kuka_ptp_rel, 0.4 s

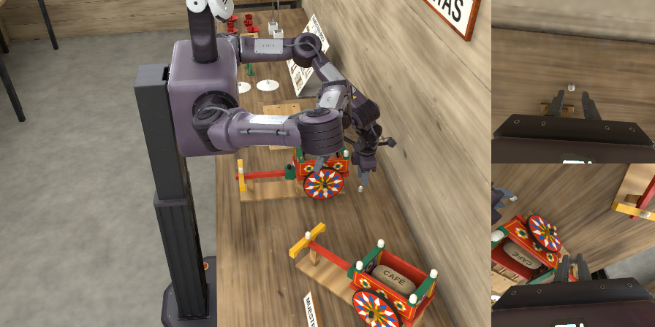R joints 110 37 -109 116 -72 25 18, 374 -97 222, -23 13 -97, -49 -87 0, 15. L joints 92 -3 -127 60 -58 20 -22, 556 12 61, 0 1 -100, 1 -100 -1, 34. Torso joints 801. Base. Camera 138 -1238 1153, 1 79 -62, 100 -5 -5

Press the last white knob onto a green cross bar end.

R: PTP_REL {A1 0.03, A2 -0.02, A3 0.02, A4 -0.03, A5 -0.02, A6 0.05, A7 0.00}
R: GRIP(0.3)
L: PTP_REL {A1 -4.90, A2 -0.56, A3 0.35, A4 -4.74, A5 0.86, A6 -1.79, A7 -3.39}
